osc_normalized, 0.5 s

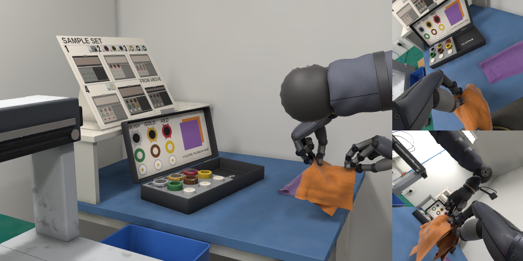R 437 10 148, 85 17 -50, 45 29 85, 0, tips 13 39 125, 25 48 125, 7 52 126, -10 43 56, -22 42 51. L 521 37 148, -16 -17 -97, -94 -26 20, 0, tips 15 -35 125, 25 -49 125, 8 -49 126, -10 -43 56, -22 -42 51. Base. Camera 27 961 432, 69 -70 -20, -71 -70 0

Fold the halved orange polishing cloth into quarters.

[-0.015, -0.014, -0.033, -0.199, -0.086, -0.001, 1.00, 0.000, 0.000, 0.000, 0.000, 0.000, 0.000, 0.000, 0.000, 0.000, 0.000, 0.000, 0.000, 0.000, 0.000, 0.000, -0.013, -0.021, -0.027, -0.158, -0.046, 0.000, 1.00, 0.000, 0.000, 0.000, 0.000, 0.000, 0.000, 0.000, 0.000, 0.000, 0.000, 0.000, 0.000, 0.000, 0.000, 0.000, 0.000, 0.000, 0.000]
